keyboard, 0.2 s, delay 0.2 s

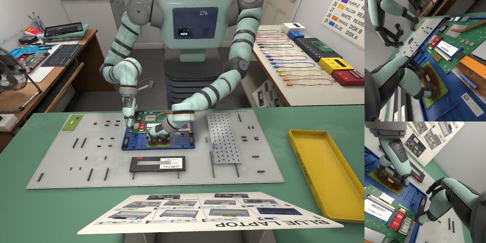R -194 501 453, 0 100 0, -12 0 -99, 25, tips 13 13 91, 14 65 92, 5 36 62. L -104 570 417, -3 100 0, 100 3 2, 13, tips 14 -22 90, 14 -57 91, 6 -36 62. Base. Camera 581, -1 73 68, 100 1 0

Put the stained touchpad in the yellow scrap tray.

L> x4 thumb 1 -4 1 index 1 4 1
